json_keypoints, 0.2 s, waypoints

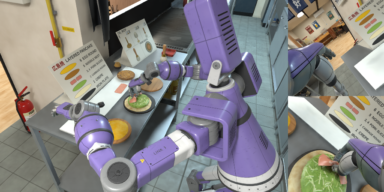R 573 -120 52, 0 0 -100, 95 33 0, 0, tips 15 43 123, 21 57 125, 4 55 125, -12 52 122. L 602 336 190, 34 0 -94, -94 0 -34, 96, tips 15 12 123, 21 -106 124, 4 -106 125, -13 -107 122. Base. Camera -31 699 824, 44 -67 -60, -83 -56 2
{"right": {"points": [573.4, -120.2, 172.0, 563.7, -123.7, 52.0, 582.6, -117.2, 52.0], "thumb": [15.4, 42.6, 122.7], "index": [21.1, 56.8, 125.3], "middle": [3.7, 54.9, 124.5], "ring": [-12.2, 51.8, 121.8]}, "left": {"points": [561.0, 336.2, 302.8, 547.2, 336.1, 170.2, 656.3, 335.6, 209.6], "thumb": [15.1, 12.0, 123.1], "index": [21.1, -105.7, 124.2], "middle": [4.0, -106.2, 125.3], "ring": [-12.5, -106.9, 121.5]}, "base": [0.0, 0.0, 0.000]}

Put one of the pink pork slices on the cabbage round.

{"right": {"points": [571.4, -119.7, 172.6, 554.4, -125.7, 52.7, 587.3, -114.3, 52.5], "thumb": [15.3, 29.5, 124.6], "index": [21.1, 62.8, 125.3], "middle": [3.7, 62.2, 125.3], "ring": [-12.2, 62.7, 121.7]}, "left": {"points": [561.2, 337.0, 301.9, 547.4, 337.0, 169.4, 656.5, 336.5, 208.7]}, "base": [0.0, 0.2, 0.000]}
